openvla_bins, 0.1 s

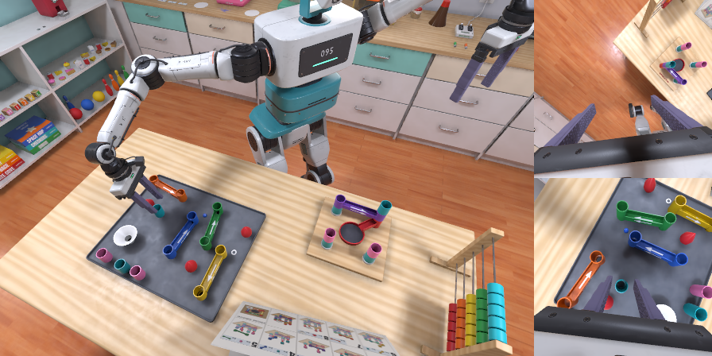R -395 89 975, 32 62 72, -10 78 -62, 50. L 576 -250 771, 2 62 78, -86 40 -30, 128. Base. Camera 899, -2 -62 -78

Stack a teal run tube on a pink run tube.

128 128 128 128 128 128 99 128 128 128 128 128 128 255 128 128 128
